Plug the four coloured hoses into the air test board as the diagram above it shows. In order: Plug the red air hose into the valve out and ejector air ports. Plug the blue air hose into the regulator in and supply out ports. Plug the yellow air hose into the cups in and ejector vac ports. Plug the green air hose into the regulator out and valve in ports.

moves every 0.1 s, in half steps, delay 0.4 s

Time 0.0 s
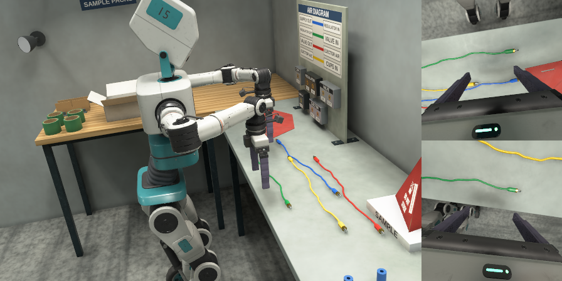C523 R522678569500600500515500401128e468609517 L538678661500600500485500599128e507624728

hold
R502500498
R515498492501500496500
R533494481502500488500
R551494471503500482500
R564494465503500480500
R569496460503500480500e506580503
R568498462501500482500e513584508
R563502469500502484500e520582515
R554504480502500486500e521574519
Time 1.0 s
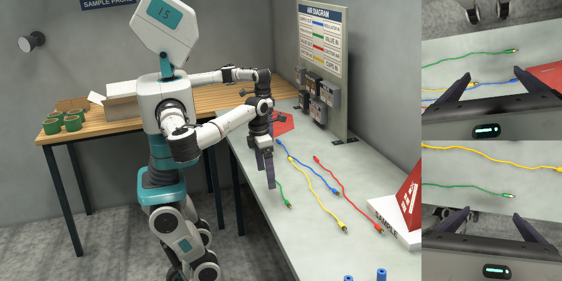C523 R529677565508600502515500401128e467617516 L538678661500600500485500599128e507624728

R540506488501500490500e519558519
R525502494e516536515
R510500498498500498500e509516507
hold
R500500500
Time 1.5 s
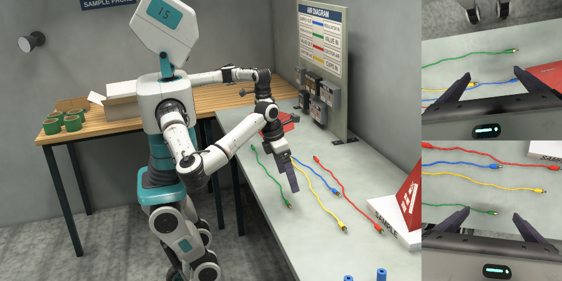C523 R546677557523597505515501401128e470640518 L538678661500600500485500599128e507624728

hold
hold
B500500497
B500500490
B500500479
B500500468
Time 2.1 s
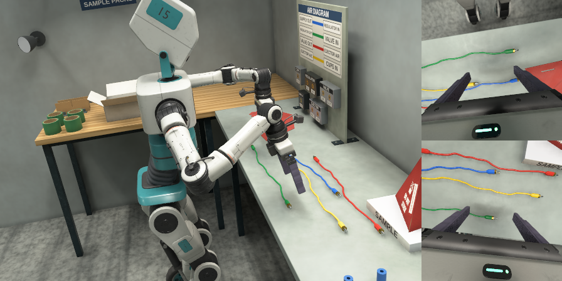C523 R549678556525597504515500401128e472644520 L538678661500600500485500599128e507624728

R498500498 L500500498 B500500459
B500500450
B500500442
B500500436
L498500498 B500500431
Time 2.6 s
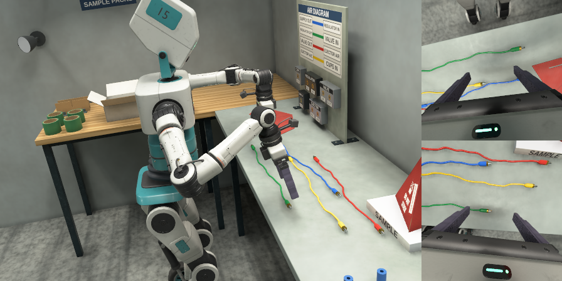C523 R542678547526597502508500400128e465644518 L539678653500600500492500600128e512624724

R498502500 B500500426
B500500423
R498500498 B500500422
B500500423
B500500424
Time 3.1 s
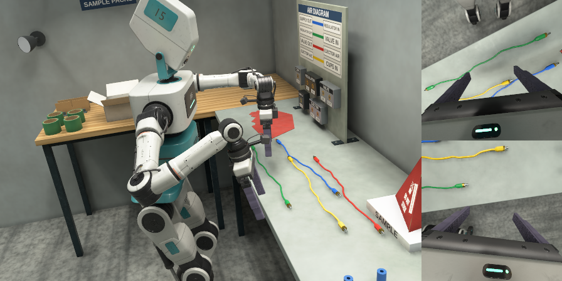C523 R514678522526597496484500401128e434644513 L536678626500600500517500599128e527624702

B500500427
B500500431
B500500437
R502500502 B500500444
L502500500 B500500452
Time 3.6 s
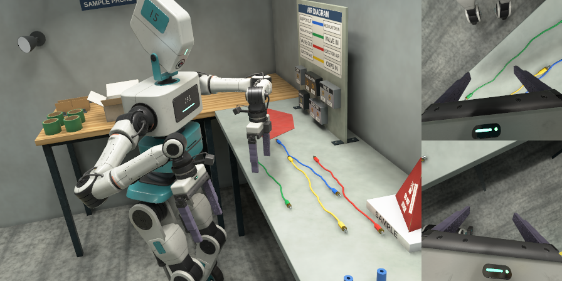C523 R472678503523597489455500411128e393644518 L524678595500600500545500589128e538624671

B500500461
B500500470
R502500500 B500500480
L502500502 B500500491
R502500500 B505500498
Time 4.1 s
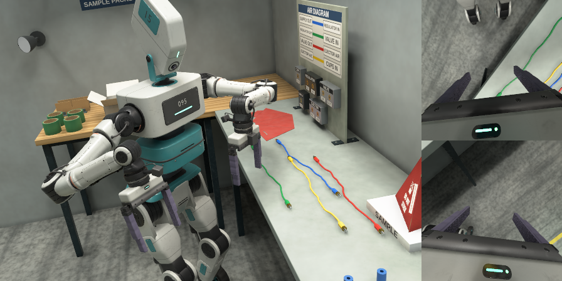C523 R440678497520597484437500422128e364644529 L510678575500600500563500577128e540624645

B517500500
B532500500
B545500500
B554500500
B556500500
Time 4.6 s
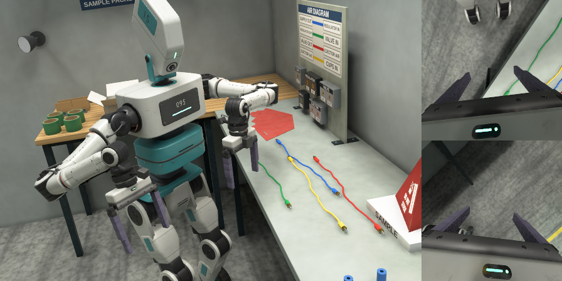C523 R433678496519597483433500426128e357644533 L508678571500600500567500574128e540624637

B553500500
B546500499
B536500499
B522500500
B507500502
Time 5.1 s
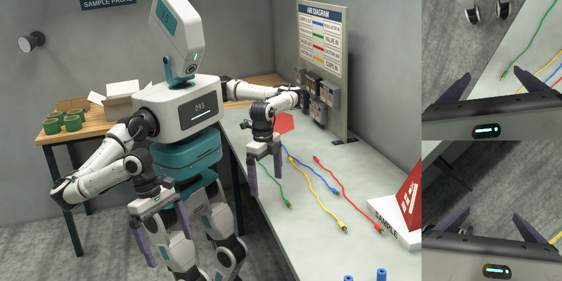C523 R453678477519597483433500426128e375644517 L528679552500600500567500574128e558624621

B499500508
B498500519
L502500500 B499500532
R504502499 B500500543
R504500501 L502500502 B501500553
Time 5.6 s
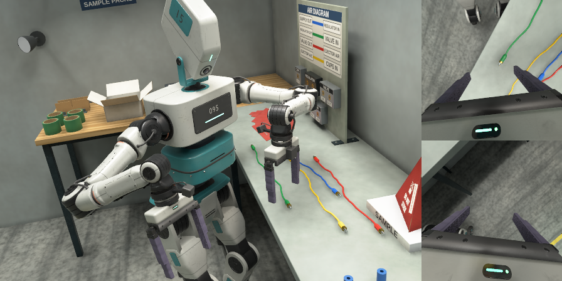C523 R464678468519597483433500426128e388644505 L538679544500600500567500574128e571624610

B501500561
B500500567
B500500572
L500500502 B500500575
R502500500 B500500575
